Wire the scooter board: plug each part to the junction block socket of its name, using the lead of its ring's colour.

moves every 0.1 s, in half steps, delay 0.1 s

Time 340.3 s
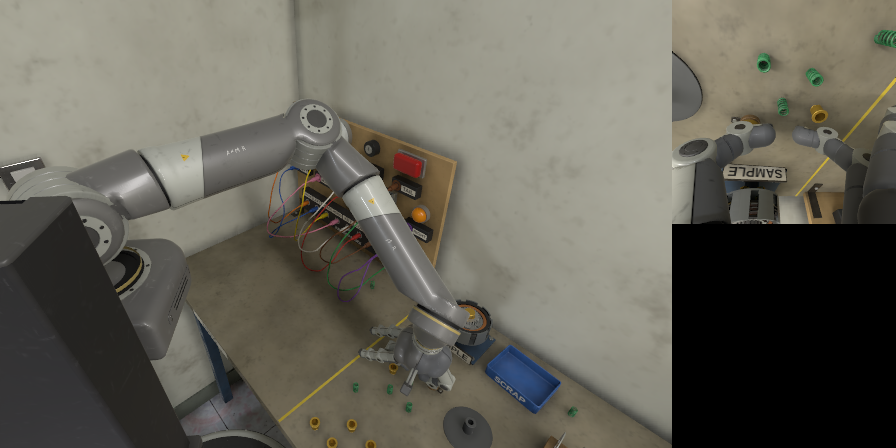C535 R544690371502597524417488555018t500478658i530619662m500519660r470625657e486562408

R484522479i500503497
R495524494i500506494
R500524500
R500520500499500501500
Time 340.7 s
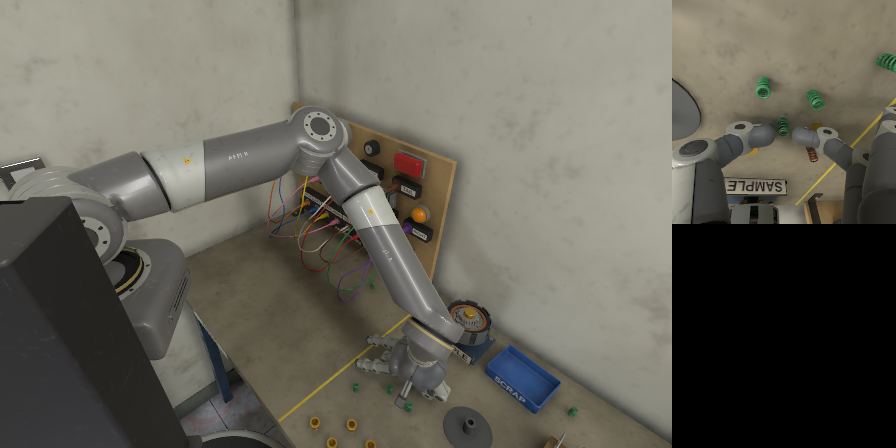C535 R541695368502597525417488555018t500478658i530618663m500519660r470625657e487565407

hold
hold
R500500500
Rt500505500m500495500
hold
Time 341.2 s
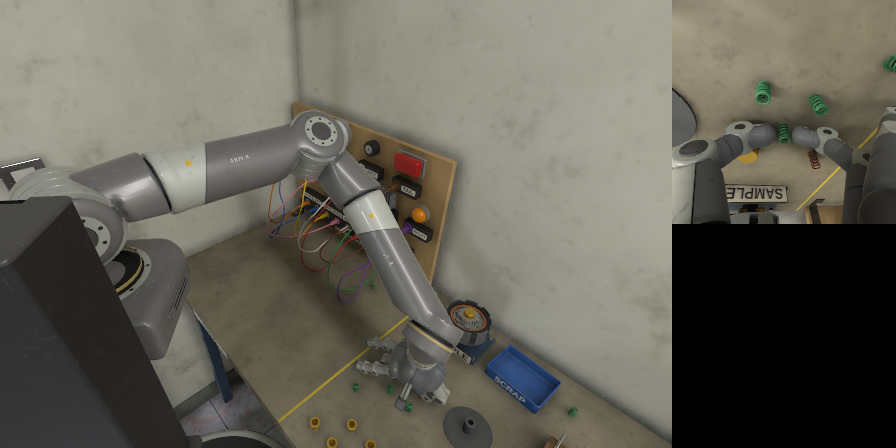C535 R541697368501597524417488555018t500478658i530619662m500519660r470625657e488567406

Rt500505500m500495500
Rt500500499m500498499
Rt500501498i500504497m500496497r500496503
Rt500503498i500499501m500493496r500493506
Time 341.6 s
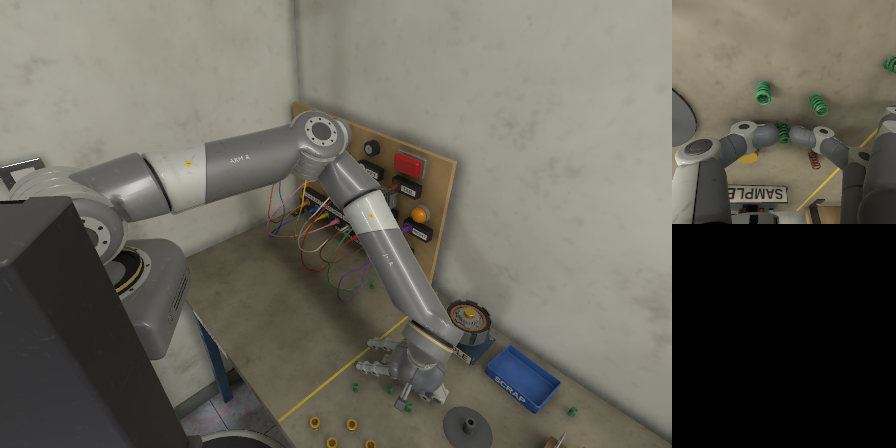C535 R541697367502597524417488555010t500482658i530619662m500516661r470625657e488567406

Rt500504498i500495504r500493506
Rt500504498i500491507r500492506
Rt500505498i500491506m500494498r500492506
Ri500493505r500492506
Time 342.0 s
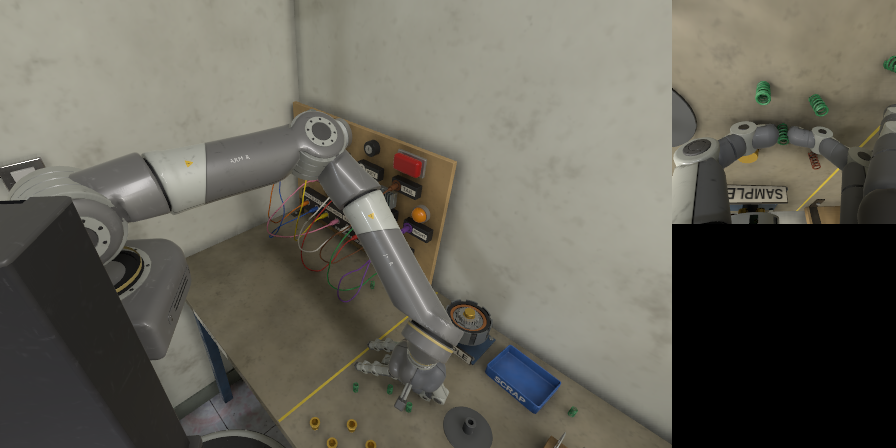C535 R541697367502597524417488555008t500482657i530616665m500514659r470617663e488567406

Ri500494504r500492505
R505494506i500492505m500493497r500492505
R516486518501500499500i500495503r500492505
R517472522i500496502r500492505
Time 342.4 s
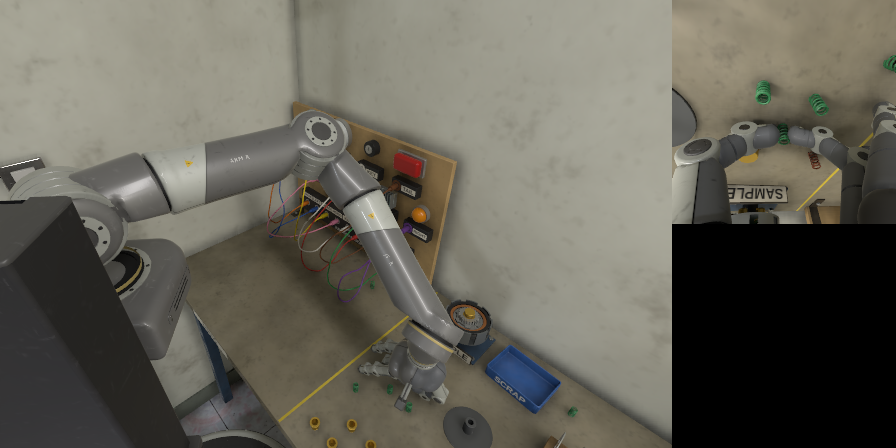C535 R542696368502597524417488555008t500483657i530607671m500514660r470607670e488567406

R502460517i500497501r500492504
R482454524496500501500
R465454545491500505500i500496502r500496502
R451460562487500506500i500495502r500496502e432470571
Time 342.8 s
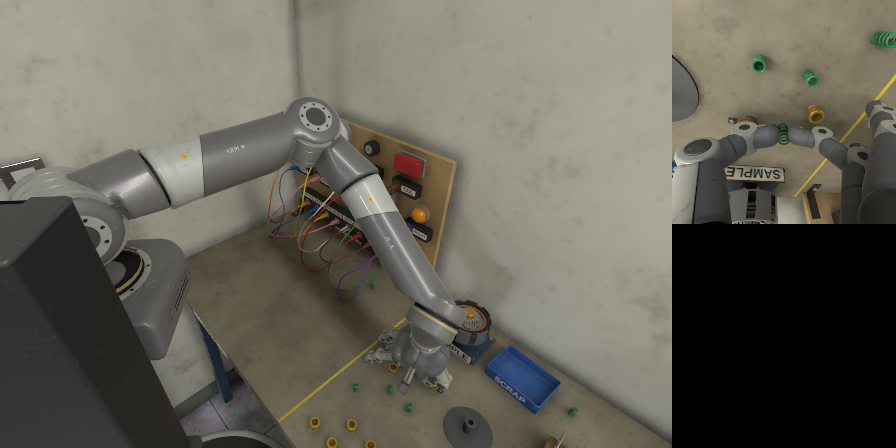C535 R541687374502597523417489555008t500483657i530601673m500514660r470598675e481558413

R443472572483502507500
R440484577480502510500i500496502
R440490577480502510500
R439496578481502509500
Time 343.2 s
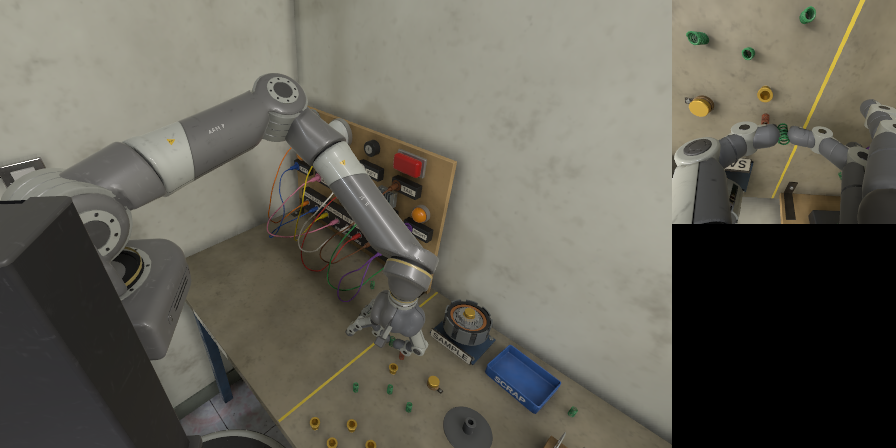C535 R530682388497599511418491557008t500483657i530597675m500514660r470595676e467555426

R437498580483500507500e416500550
R436498578488500505500e420498542
R434498577e423490534
R432500574503500500500e429482525
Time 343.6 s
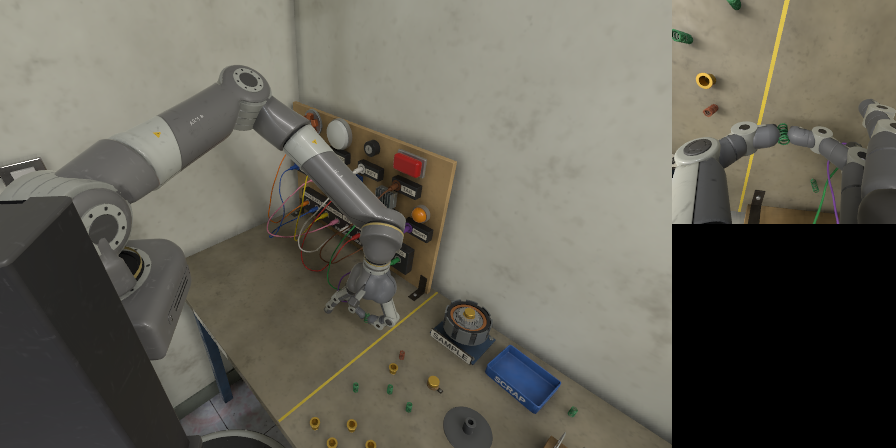C535 R516681405492600499419494559008t500483657i530596676m500514660r470595677e448554437

R432500574509498498500
R432502571514498495500
R431504569519498494500
R431508567520498493500e444476507
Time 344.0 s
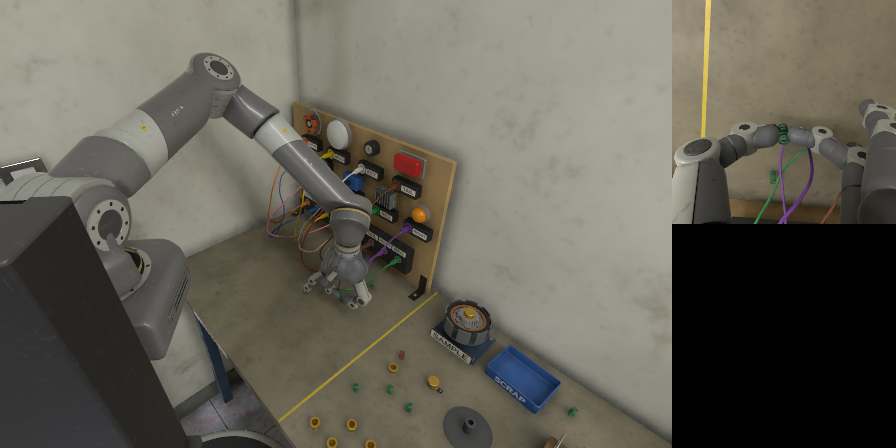C535 R501681421494600505419493558008t500483657i530596676m500514660r470595677e433548441

R431514569522498491500e444484507
R435524565520498493500e453496507
R444536557516498494500
R461544543510500496500
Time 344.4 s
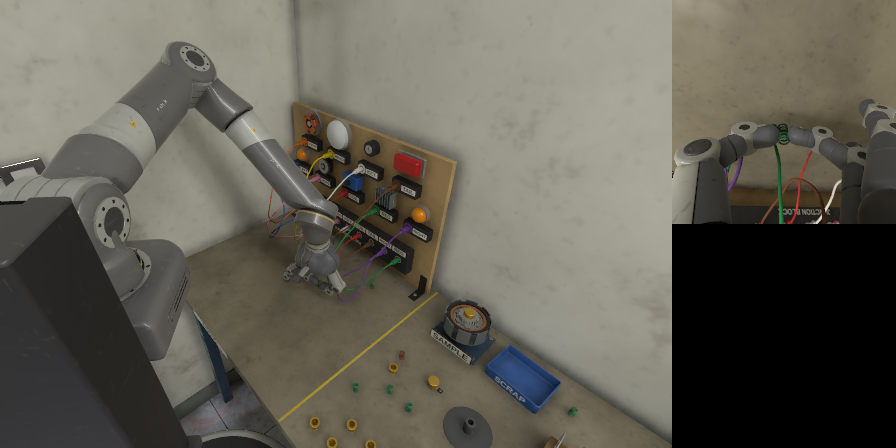C535 R486685436500598520418489555008t500483657i530596676m500514660r470595677e421545443

R479546524506500498500
R491538511
R497526503
R500516500
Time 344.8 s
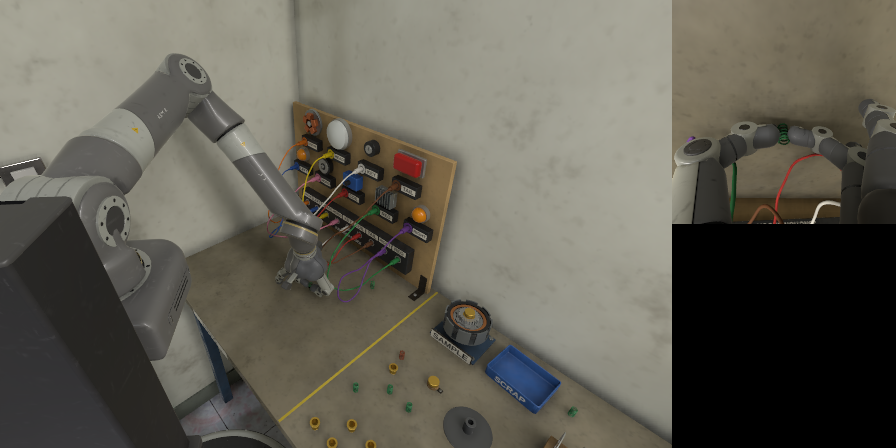C535 R480694443502597524417488555008t500483657i530596676m500514660r470595677e418551445

R500512497
R500508500t500502499i500499500m500496498
R500504500t500499500i500499500m500499500
Rt500498500m500501500
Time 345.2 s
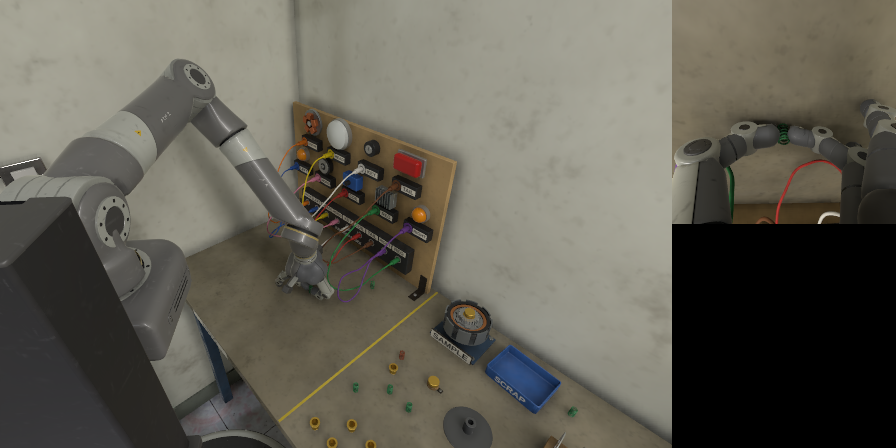C535 R480697443502597525417487555008t500483657i530597675m500514660r470595677e419553445

Rt500497500m500503500
Rt500497500m500504500
Rt500497500
Rt500498500i500498501m500502500
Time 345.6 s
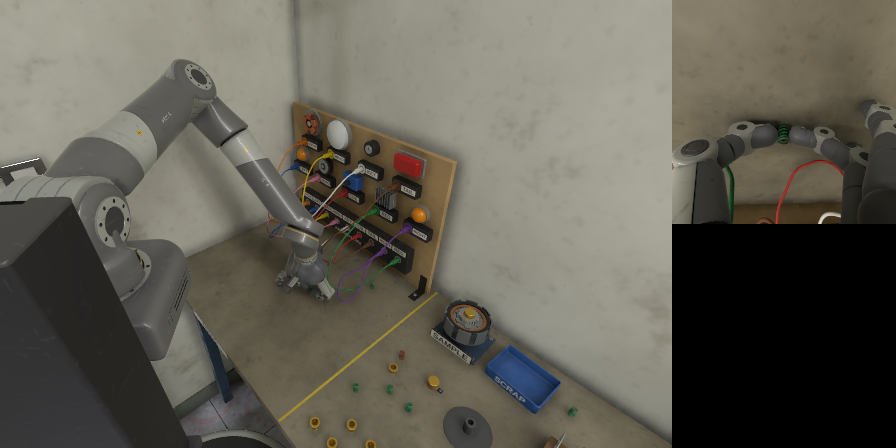C535 R480697443501597525417487555013t500480658i530597675m500517660r470595677e420553445

Rt500499500i500498502
R500498500
R500490500i500497502
R499478501
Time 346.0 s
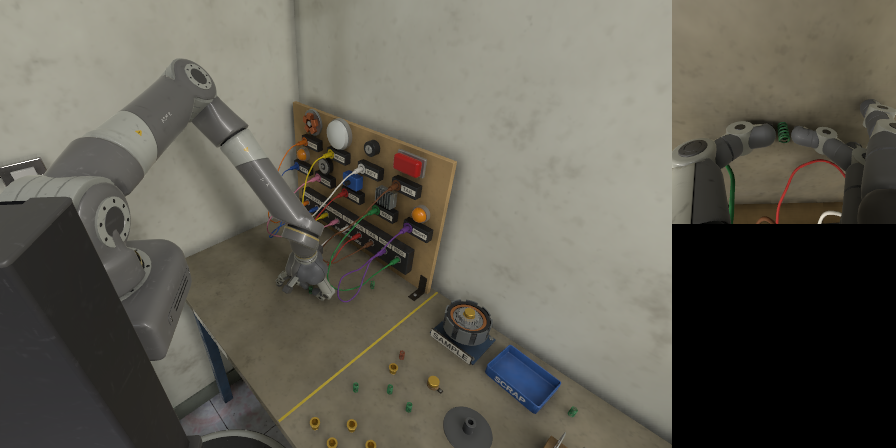C535 R480696443501597525417487555017t500478657i530597676m500518660r470595677e420553445

R499468501i500502499m500501500r500504498e486476496
R499472499i500515492r500516491e489478496
R500486500i500517491r500523486e492492499
Ri500516490r500522486
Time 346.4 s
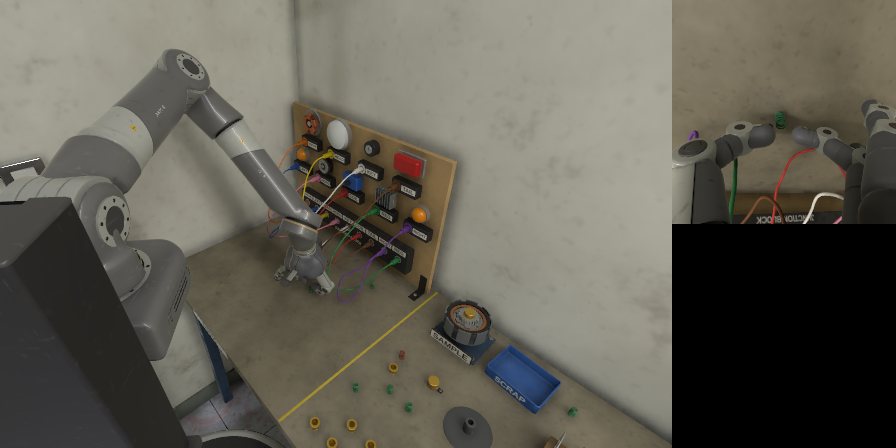C535 R480691443502597525417488555018t500478658i530606671m500519660r470607670e417548444

Ri500511492r500515490
Ri500509493r500509493
R497490497i500510491r500505496
R495476497i500508493r500503497
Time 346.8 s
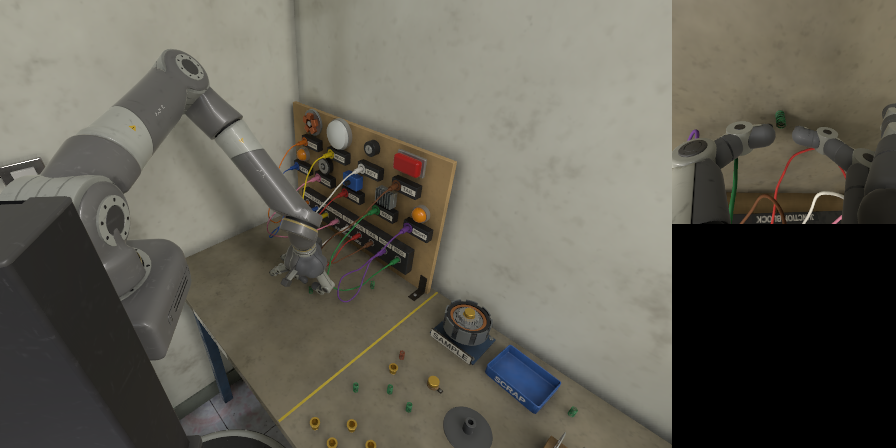C535 R479691443502597525417488555018t500478658i530617663m500519660r470622660e417548444

R488458495i500506495
R476440494
R465426494
R455418494e445422471
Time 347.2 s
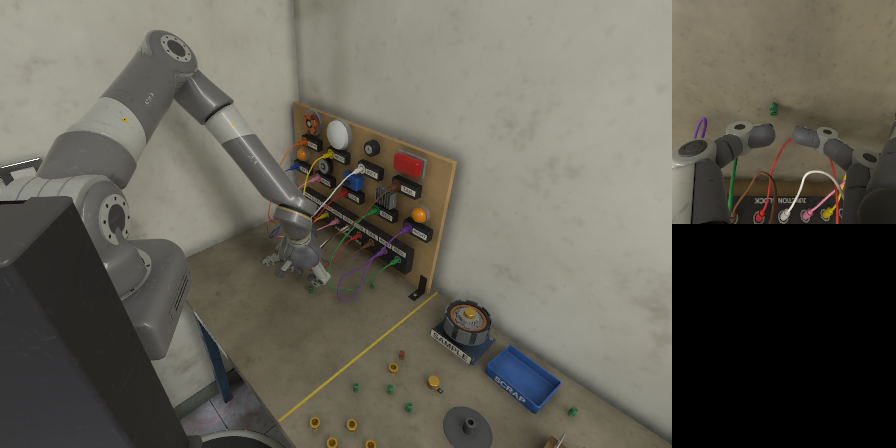C535 R476680442502597525417488555018t500478658i530625657m500519660r470624657e413540442

R448416495t500492500m500509500e436420463
R442418498t500484502m500517502e436418455
R442426498t500481509m500524515e439422450
R446436500t500475518m500523517e446432449
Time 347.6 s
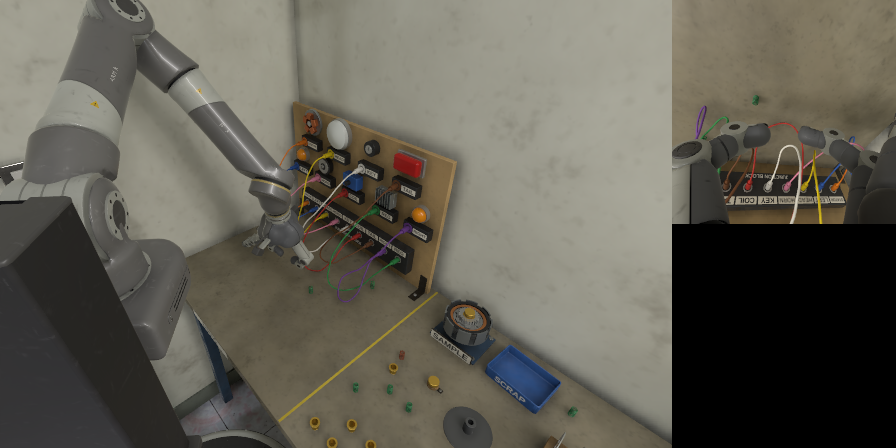C535 R464661441502597525417488555037t500470658i530625657m500530661r470625657e400522434

R456448502e459446454
R470462502t500488510m500508506e471462464
R483480502m500503502
R493492501
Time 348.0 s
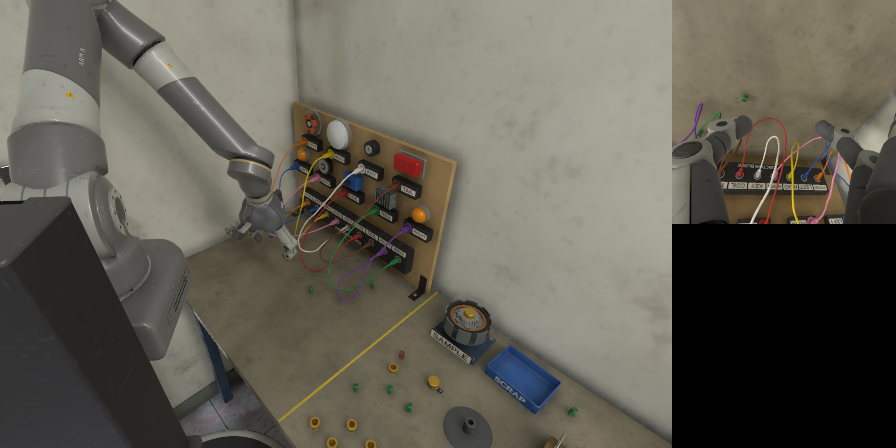C535 R455651441502597525417488555079t500448676i530625657m500550678r470625657e390509424

hold
Rt500500499
hold
Rt500499500
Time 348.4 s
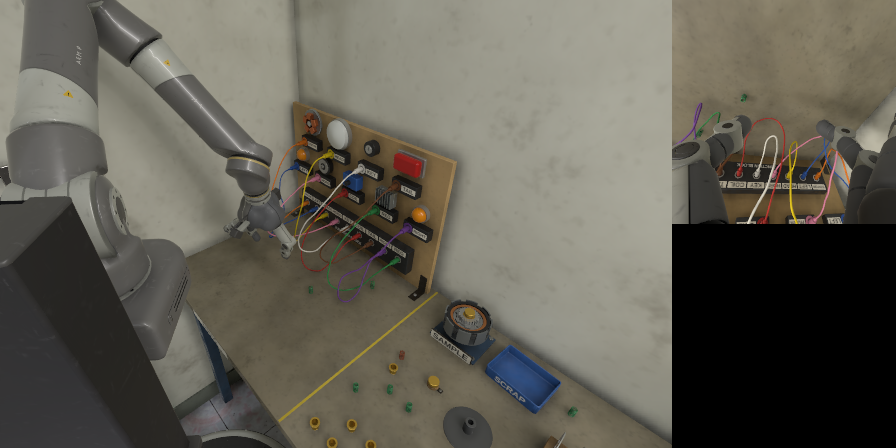C535 R455651441502597525417488555080t500448676i530625657m500551678r470625657e389508422

hold
hold
hold
hold
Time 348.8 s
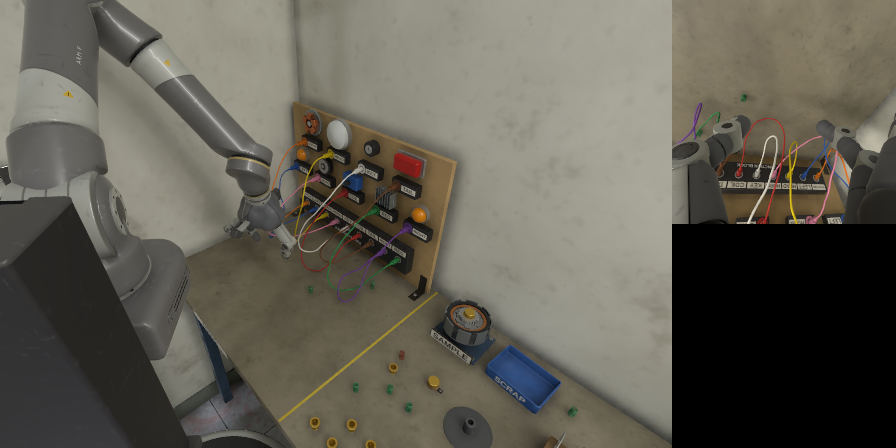C535 R455651441502597525417488555080t500447676i530625657m500551678r470625657e389508423

hold
hold
hold
hold
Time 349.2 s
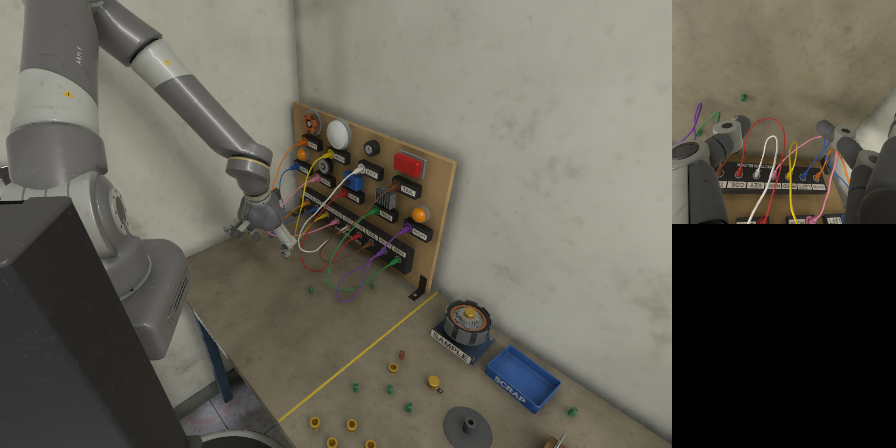C535 R455651441502597525417488555080t500447676i530625657m500551678r470625657e389508423

done
